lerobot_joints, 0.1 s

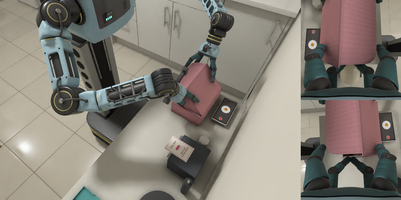R joints 42 37 -44 99 77 -81 48, 490 -85 120, 5 54 -84, 100 -8 0, 112, tips 19 -66 131, 19 67 131, -19 5 131, -19 -8 133. L joints 68 44 -78 94 -82 64 -138, 496 78 118, -1 -55 -84, -100 1 0, 112, tips 19 66 131, 19 -68 131, -19 -8 131, -19 5 131. Torso joints 667. Base. Camera 686 -554 755, -36 49 -80, 82 57 -2
{"right_j1.pos": 42.2, "right_j2.pos": 36.8, "right_j3.pos": -43.5, "right_j4.pos": 99.5, "right_j5.pos": 76.6, "right_j6.pos": -81.5, "right_j7.pos": 48.0, "right_grip.pos": 100, "right_thumb_x.pos": 18.6, "right_thumb_y.pos": -66.0, "right_thumb_z.pos": 131.3, "right_index_x.pos": 18.6, "right_index_y.pos": 66.5, "right_index_z.pos": 131.1, "right_middle_x.pos": -18.6, "right_middle_y.pos": 5.1, "right_middle_z.pos": 131.3, "right_ring_x.pos": -18.6, "right_ring_y.pos": -7.7, "right_ring_z.pos": 132.5, "left_j1.pos": 68.2, "left_j2.pos": 44.2, "left_j3.pos": -77.5, "left_j4.pos": 94.1, "left_j5.pos": -81.6, "left_j6.pos": 64.3, "left_j7.pos": -138.3, "left_grip.pos": 100, "left_thumb_x.pos": 18.6, "left_thumb_y.pos": 65.9, "left_thumb_z.pos": 131.0, "left_index_x.pos": 18.6, "left_index_y.pos": -67.6, "left_index_z.pos": 130.5, "left_middle_x.pos": -18.6, "left_middle_y.pos": -7.7, "left_middle_z.pos": 130.9, "left_ring_x.pos": -18.6, "left_ring_y.pos": 5.4, "left_ring_z.pos": 130.8, "t1.pos": 667.1, "forward.pos": 0.0, "left.pos": 0.0, "turn_left.pos": 0.0}

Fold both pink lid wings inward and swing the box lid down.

{"right_j1.pos": 40.5, "right_j2.pos": 38.1, "right_j3.pos": -43.3, "right_j4.pos": 100.5, "right_j5.pos": 76.6, "right_j6.pos": -80.6, "right_j7.pos": 47.4, "right_grip.pos": 100, "right_thumb_x.pos": 18.6, "right_thumb_y.pos": -65.9, "right_thumb_z.pos": 131.3, "right_index_x.pos": 18.6, "right_index_y.pos": 66.1, "right_index_z.pos": 131.5, "right_middle_x.pos": -18.6, "right_middle_y.pos": 1.9, "right_middle_z.pos": 129.7, "right_ring_x.pos": -18.6, "right_ring_y.pos": -3.5, "right_ring_z.pos": 131.0, "left_j1.pos": 67.4, "left_j2.pos": 45.8, "left_j3.pos": -77.4, "left_j4.pos": 94.4, "left_j5.pos": -81.2, "left_j6.pos": 64.4, "left_j7.pos": -139.7, "left_grip.pos": 100, "left_thumb_x.pos": 18.6, "left_thumb_y.pos": 66.2, "left_thumb_z.pos": 131.0, "left_index_x.pos": 18.6, "left_index_y.pos": -65.5, "left_index_z.pos": 130.9, "left_middle_x.pos": -18.6, "left_middle_y.pos": -4.7, "left_middle_z.pos": 129.4, "left_ring_x.pos": -18.6, "left_ring_y.pos": 1.9, "left_ring_z.pos": 129.3, "t1.pos": 667.1, "forward.pos": -0.1, "left.pos": -0.2, "turn_left.pos": 0.0}
